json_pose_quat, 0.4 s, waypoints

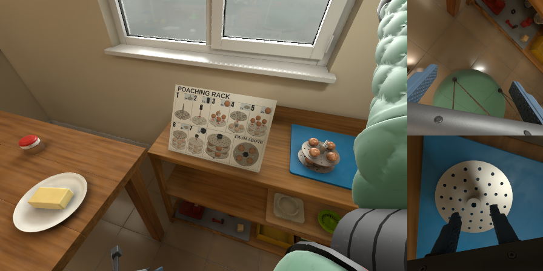R 275 -1030 871, 0 1 -100, -96 26 0, 44. L 332 94 692, 28 -25 -93, -26 -95 18, 110. Base. Camera 131 -41 1439, 68 -29 -68, -39 -92 0
{"right": {"position": [0.275, -1.030, 0.871], "rotation": [0.002, -0.606, 0.795, 0.004], "gripper": 0.044}, "left": {"position": [0.332, 0.094, 0.692], "rotation": [0.110, 0.975, -0.115, 0.154], "gripper": 0.110}, "base": [0.000, 0.000, 0.000]}

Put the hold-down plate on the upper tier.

{"right": {"position": [0.277, -1.032, 0.828], "rotation": [0.000, -0.604, 0.797, -0.001]}, "left": {"position": [0.332, 0.095, 0.692]}}
